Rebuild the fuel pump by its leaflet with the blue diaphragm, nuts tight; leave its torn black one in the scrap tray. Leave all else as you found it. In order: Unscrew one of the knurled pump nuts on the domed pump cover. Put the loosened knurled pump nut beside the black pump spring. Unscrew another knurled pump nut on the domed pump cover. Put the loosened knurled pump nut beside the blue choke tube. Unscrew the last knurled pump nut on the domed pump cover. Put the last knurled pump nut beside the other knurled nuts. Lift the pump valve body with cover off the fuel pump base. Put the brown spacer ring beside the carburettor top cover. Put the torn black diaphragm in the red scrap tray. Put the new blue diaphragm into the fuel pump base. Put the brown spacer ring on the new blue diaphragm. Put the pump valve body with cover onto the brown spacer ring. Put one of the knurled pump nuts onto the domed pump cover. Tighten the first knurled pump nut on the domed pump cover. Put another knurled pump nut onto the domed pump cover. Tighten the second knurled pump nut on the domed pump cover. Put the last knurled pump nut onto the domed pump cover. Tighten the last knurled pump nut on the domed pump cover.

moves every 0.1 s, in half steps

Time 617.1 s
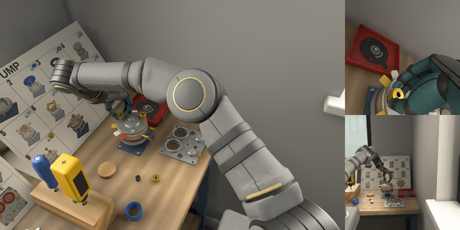C544 R459633392499600500585501553011t511527604i519550605m505551605e510575340

R501500497499566498500
hold
hold
R499498498499504498500
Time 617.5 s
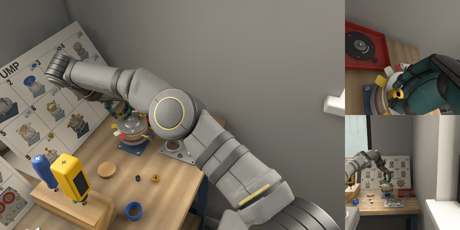C544 R459633392500600500594500534011t511527604i519551605m505551605e501583337

hold
R500498500
hold
Rt503513496i499494498m500492496
R500498500500498500500t501505499i500498500m500497499
R500498500500492500500t500499500i500501500m500501500
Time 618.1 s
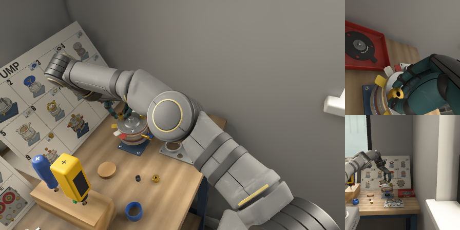C544 R459633392500600500594500534012t511526604i520551605m505551605e501584337

R500498500500472500500t500499500i500501500m500501500
R500500500500450500500t500498500i500502500m500502500
R500498500500416500500t500498500i500502500m500502500
R500500500500386500500t500498500
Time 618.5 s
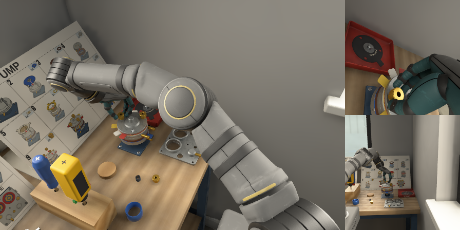C544 R459633392500600500584500555017t511524604i520554605m505554606e508577339

R502500499500364500500
R503500496499354498500m500502500
R503500496499352498500
R503500496499350498500
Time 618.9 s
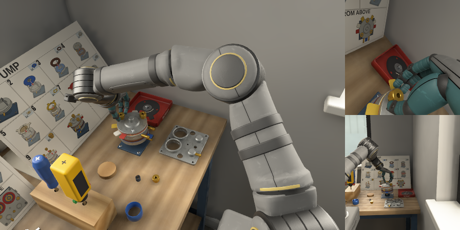C544 R459633392500600500522500598020t511523604i520555605m505556606e527563340

R501500497500350500500
R501500497498350501500
R500498500498354501500t501500500i500501500
R501498502499358503500
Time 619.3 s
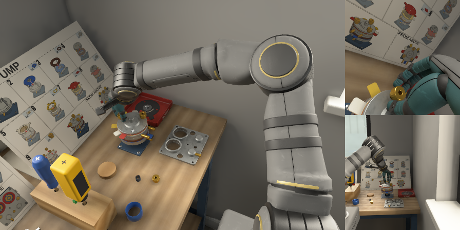C544 R459634391502600499442502582020t511523604i520555605m505556606e545563343

R501496506502362504500
R501498506499362503500e530628550
R501500506499358503500e482608542
R499502503496354502500e431570528
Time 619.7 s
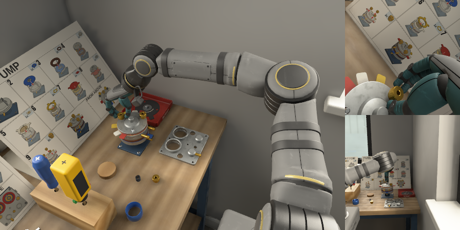C544 R460633392502600501402502519021t512523604i520556605m505556606e552582350

R497500499497358504500e393538518
R496498497497370504500e368520503
R496496500499384503500
R496494497501412502500
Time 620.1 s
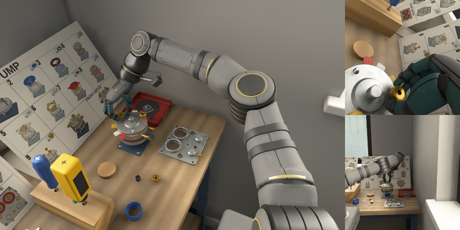C544 R459633392501600500415500447021t512523604i520556605m505556606e534587352

R498496496501446502500
hold
hold
hold
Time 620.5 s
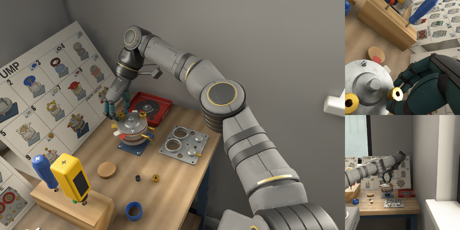C544 R459633392499600500430499429021t512523604i520556605m505556606e524590351

hold
Rt500503500i500497500m500496500
Rt500505500i500495500m500494500
hold
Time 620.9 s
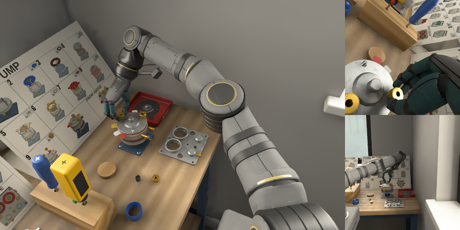C544 R459633391500600500430500429015t512525604i520553605m505552606e523590351

Rt500499500i500495500m500494500
Rt501501500i500499500m500498499
Rt501509498i499497499m500496498
Rt502516495i499494497m500494496
Rt502519494i499492497m500492496
R498500501500506500500t502517494
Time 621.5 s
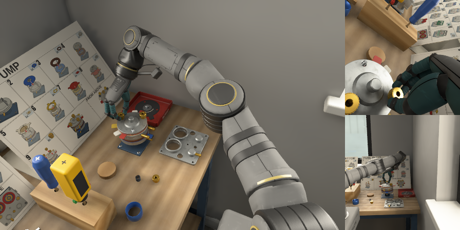C544 R459633392500600500430500429012t513527604i520551605m505551605e523590351

R498498501500532500500t502517494m500491496e553472508
R500498500500562500500
R500500500500592500500t501517494i498492497
R502500499500610500500
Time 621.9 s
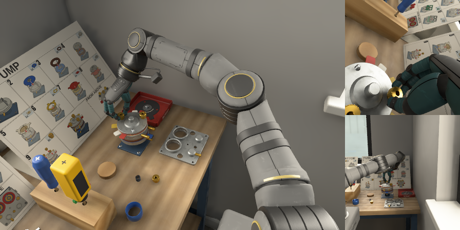C544 R459633392501600501414501450011t513527604i520551605m506550605e535584352

R502500499498622501500
R502500499499626503500
R499500498499628503500
R499502498501628502500e455360406
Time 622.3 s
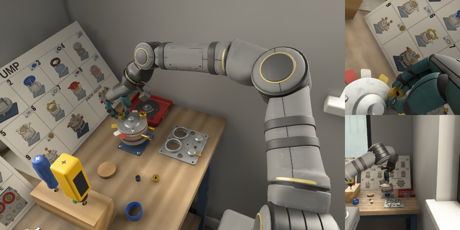C544 R459633392501600500401501516011t513527604i520551605m506550605e546568345

R499502498501622502500
R500498500502612504500
R500496500502602504500
R500496500501602502500
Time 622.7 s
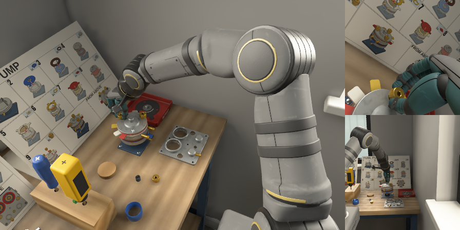C544 R459633391501600499431501572011t511527604i520550605m506551605e532550330

R500496500501606502500
R498498501503614501500e461516506
R498498501504622500500t504516495e462538531
R498498501504626498500e461562554
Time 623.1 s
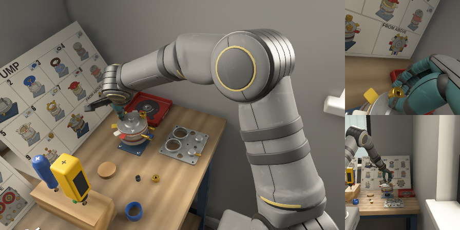C544 R459633391500600498484501599011t512527604i520551605m506551605e525551328

R498496501504630498500e453584564
R496496502502630499500e443604567
R498496501502630499500e432618557
R500498500500626500500
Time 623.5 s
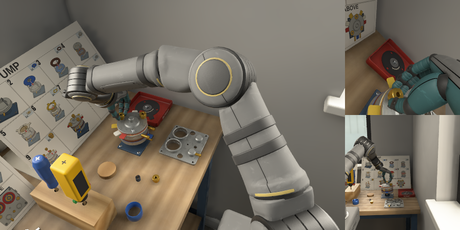C544 R459633392499600500553500585012t511527604i520550605m506551605e517565338

R500498500499620498500t504518494i499493498m499490496
R500498500499608498500
R501498497499574498500
hold
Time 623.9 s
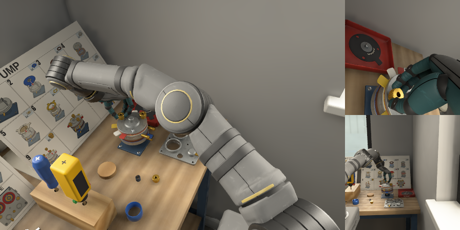C544 R459633392500600500592500540011t511527604i520550605m506552606e503581338

R501498497500516500500t506517494m499489495
hold
hold
R500498500499500498500m500491496
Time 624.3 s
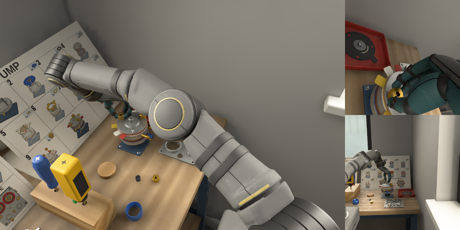C544 R459633391500600501594500533011t513527604i520551605m505551606e501583337

R500498500499496498500t501508498i499496499m500496498
R500500500499488498500t499500500i500499500m500501500
R500500500500468500500t500499500i500501500
R500500500500442500500t500498500i500501500m500501500
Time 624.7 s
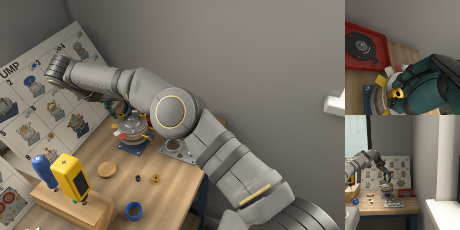C544 R459633392500600501592500539014t513526605i520552606m505552606e503582338

R500500500499408498500t500498500i500502500m500502500
R500498500499380498500t500497500i500503500m500503500
R502498499499362498500i500503500m500503500
R503500496499354498500
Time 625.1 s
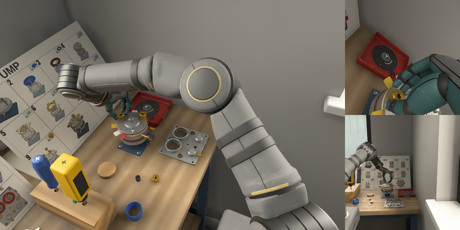C544 R459633392500600501555499583020t513523605i520555606m505555606e518568341

R503500496499352498500
R503502496499350498500
R501500497499350498500
R501500497497350499500
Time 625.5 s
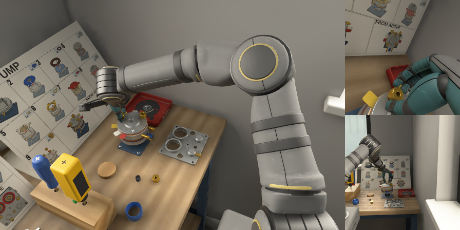C544 R459633391501600500476501597022t513522605i520556606m505557606e537561341

R500498500498354501500
R499498503499358503500
R501496506500362504500m500500499
R501498506500360504500e521626550
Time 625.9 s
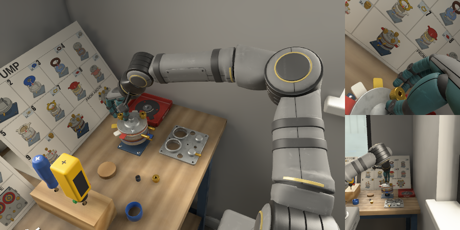C544 R459633391502600500414502550021t513522605i520556606m505557606e552573347

R500500504499358503500e472596538
R499502503496354502500e421560524
R497500499497362504500e389530513
R497498499497374504500e366522502
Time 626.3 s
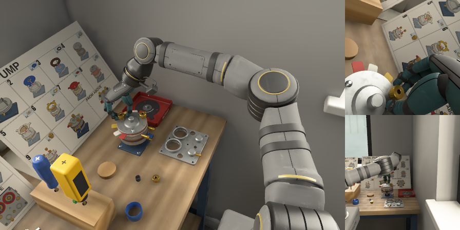C544 R460634392502600500403502475022t513522605i520556606m505557605e544586352

R496496500499388503500
R496494497501418502500
R497496495500450500500
hold
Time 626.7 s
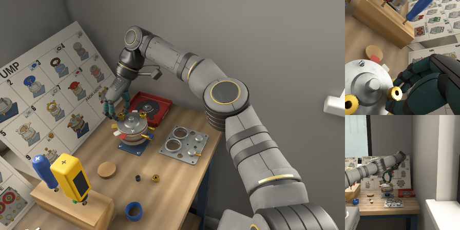C544 R459633392499600500428500430022t513522605i520556606m505557605e524590351

R502500499
hold
hold
hold
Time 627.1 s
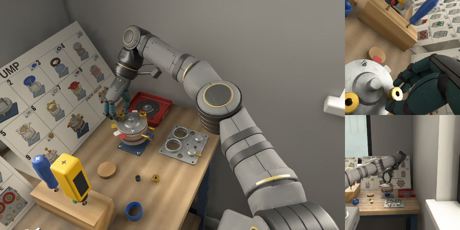C544 R459633392500600500430500428022t513522605i520556606m505557605e522590350

Rt500505500i500495500m500496500
Rt500506500i500494500m500495500
Rt500506500i500493500
Rt500501500i500496500m500495500
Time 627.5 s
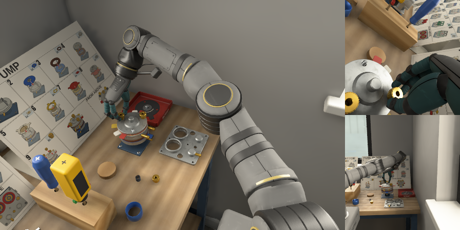C544 R459633392500600500430500428014t513525605i521551606m505552605e522590350

Ri499499499m500495500
Rt500508498i499495498m500498499
R500500500t501515495i498492497m500496497
Rt501516495i498491497
R500500500500510500500
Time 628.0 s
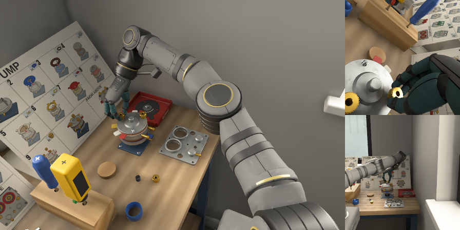C544 R459633392500600500430500428012t512527605i520551606m505551605e522590350

R498500501500538500500m500495498e569466509
R500500500500566500500t502514496
R500500500501594502500
R500500500501612502500t502516495i498490497
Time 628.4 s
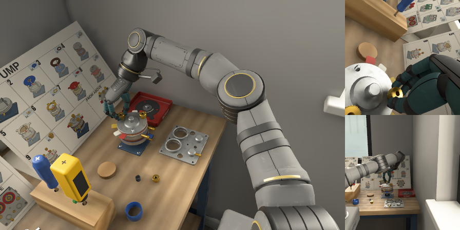C544 R459633392501600500413501451012t513527605i520551606m505551605e535584352

R500500500501622502500t502517494m500494498
R499500498499628503500t502519493i498489496m500493497
R499502498499628503500
R499502498499628503500
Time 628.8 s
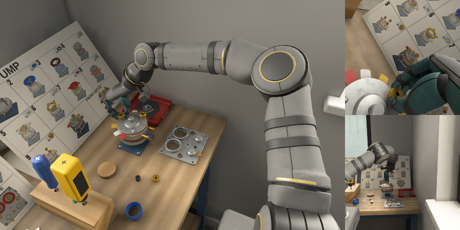C544 R459633391502600500402501517011t512527605i521550606m506551605e546567345

R500502500501622502500
R500498500502610504500
R500496500502602504500t505519493i498491497m499492497
R500496500502602504500
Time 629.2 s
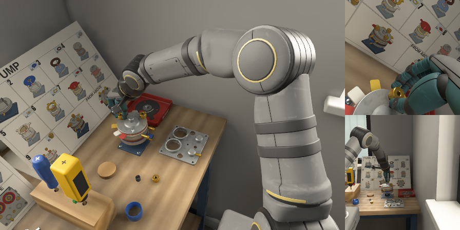C544 R459633391501600499431501573011t510528604i521550605m506552605e532550330

R498496501501608502500
R496498502502616499500t506517494i497489496e460518508
R496498502504622498500e462542536
R497498504504626498500e460564557
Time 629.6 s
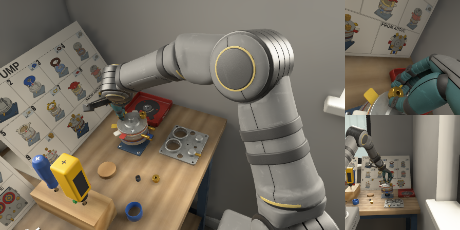C544 R459633391500600498486502599011t512528604i521551606m505551605e525551328

R496498502504630500500e454586566
R496498502503630501500e443606567
R498498501500630500500e431620555
R501498502500626500500
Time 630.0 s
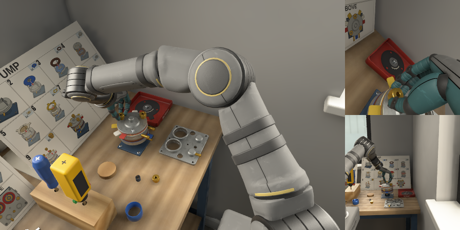C544 R459633392499600500554500584011t512527604i520550606m505551605e517566338

R501498502499620498500
R500498500499606498500
R501500497499572498500t506519493i498491497
R501500497
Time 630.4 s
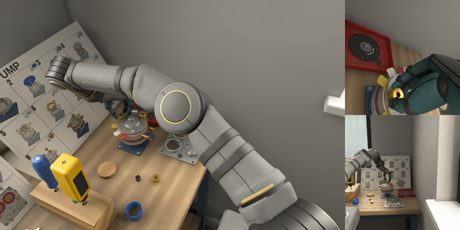C544 R459633392500600501592500539011t511527604i520550606m505552605e503582338

hold
hold
hold
R500498500497496499500t505517494
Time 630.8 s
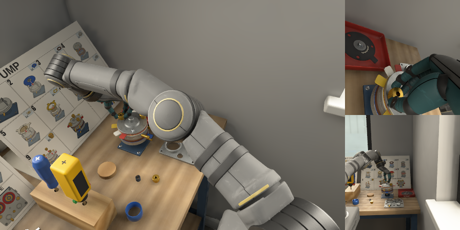C544 R459633392500600501594500534011t513527604i520550606m505552605e501584337

R500498500497490499500t502508498i499495499m500496499
R500498500498468501500t500499500i500501500m500501500
R500500500500444500500m500501500
R501500502500408500500t500498500i500501500m500502500
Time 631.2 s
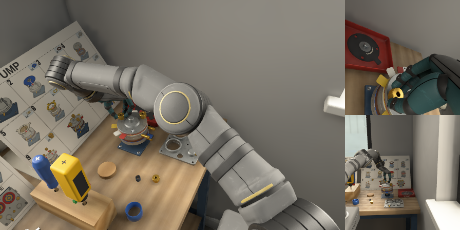C544 R459633392500600501589500546014t512526605i521552606m505553606e505579339

R502500499499380498500t500498500i500502500m500502500
R504500498499362498500t500496500i500504500m500503500
R503500496499354498500t500496500
R502500495499350498500
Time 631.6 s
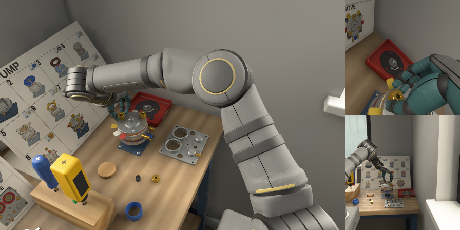C544 R459633392500600500538500592021t513522605i521555606m505556606e523565341

R502500495499350498500t500499500i500502500
R500500496499350498500t500501500
R501500497499350498500i500501499
R500500500500354500500
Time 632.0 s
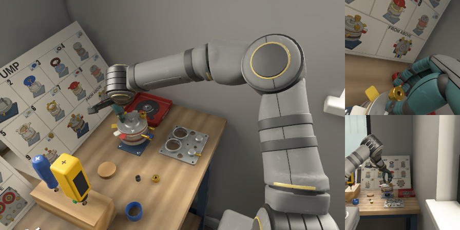C544 R459634391502600499457501590023t513521605i521557606m505557606e542562342

R500498504501358502500t500501500
R501496506499360503500
R501498506499360503500m500499499e524630551
R503500505497356504500i499499500e474600539
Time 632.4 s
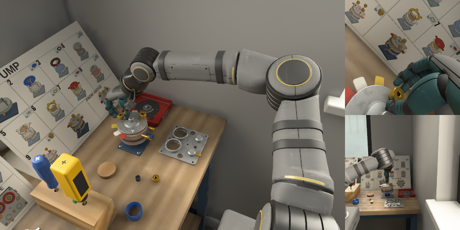C544 R459633391502600500406502534022t513522605i521557605m505557606e553578349

R501502502497354504500e424562527
R497500499497360504500e387532514
R495498498497372504500e362518499
R495496498499386503500
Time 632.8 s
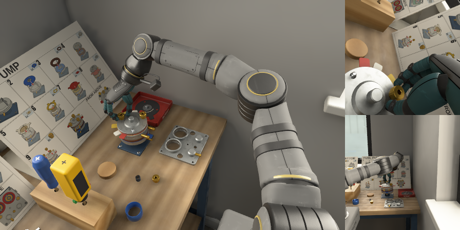C544 R460634392501600500409501458021t513522605i520556605m505556605e539586353

R496494497501418502500
R498496496500452500500
hold
hold
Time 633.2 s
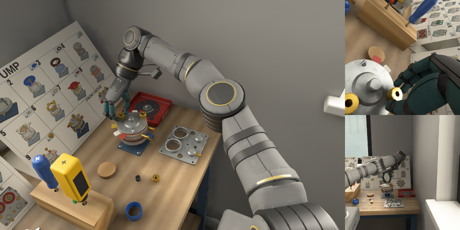C544 R459633392500600500430500429021t513522605i520556605m505556605e523590351

hold
hold
Rt500505500i500496500m500496500
Rt500506500i500495500
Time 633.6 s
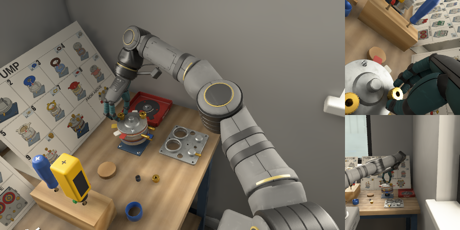C544 R459633391500600500430500428017t513524605i520554605m505554605e522590350

Rt500506500i500495500m500496500
Rt500500499i500495500m500496500
Rt500505498i500498499m500499499
Rt501513496i499495498m500496498
Rt502520494i499493497m500494497
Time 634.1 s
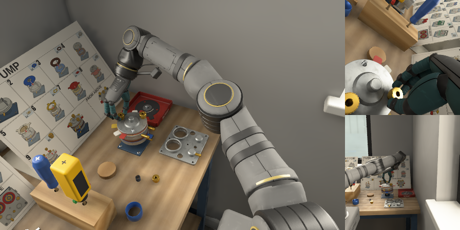C544 R459633392500600500430500428013t512526604i520551605m505552605e522590350

Rt502521493i499491497m500492497
R498498501500512500500
R497498499500540500500t503519493i498491497
R499498498501570502500e612448511
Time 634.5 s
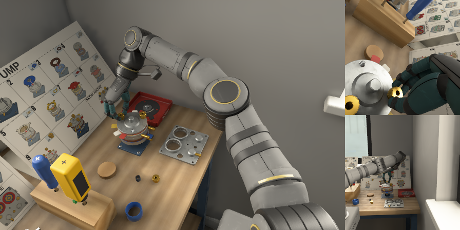C544 R459633392501600500423501437011t512527604i521551605m505551605e525589351

R499498498501596502500
R501500497499610503500
R501500497499616503500
R499500498499618503500
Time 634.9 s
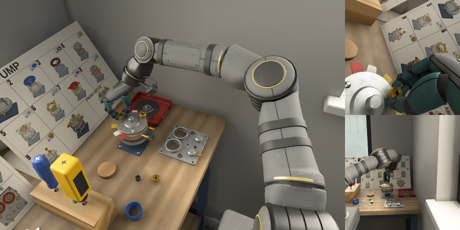C544 R459633392501600501400501491011t513527605i520551605m505551605e544577350

R498500496499620503500
R498502496499620503500
R499502498501620502500
R497500499501620502500e399400400
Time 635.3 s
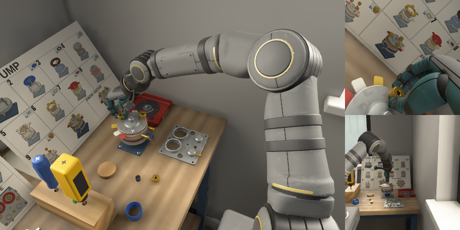C544 R459634391501600500416501555011t512528604i520551605m505551605e541557338

R497496499501618502500e403432413
R498496501501616502500
R498496501501618502500e440496476
R496496502503620501500e452520505
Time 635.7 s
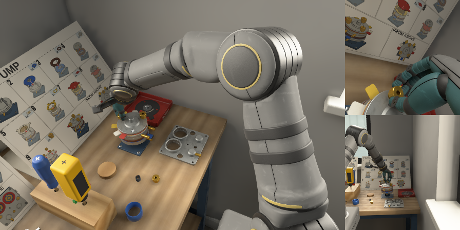C544 R459634391500600498467502594011t512528604i520552605m505552605e528549327

R496496502504622500500t504517494i498489496m499491496e457542531
R496496502504620500500e454560548
R496496502504620498500e450580557
R499498503502618499500e443594558
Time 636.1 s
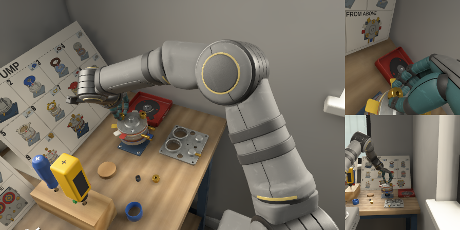C544 R459633391499600500532500595011t512527604i521551605m504551605e521557333

R498498501502592499500t505519493i498491497
R502498499499556498500
R502498499
R502498499499508498500
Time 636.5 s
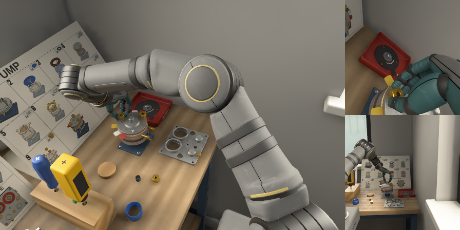C544 R459633391500600500560500580011t512528604i521550605m504551605e515566338

hold
hold
R500498500500530500500t505520492i497490496e485534514
R501498502500558500500t505522491m500490495e467566518
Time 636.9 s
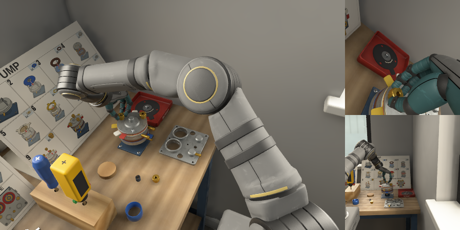C544 R459633391500600500566500575011t513528604i520550605m504552605e514568338

R501498502500582500500
R503498501500586500500t504515494i498492497m501493496
R502498499500566500500t504518494m501492496
Rt505518493
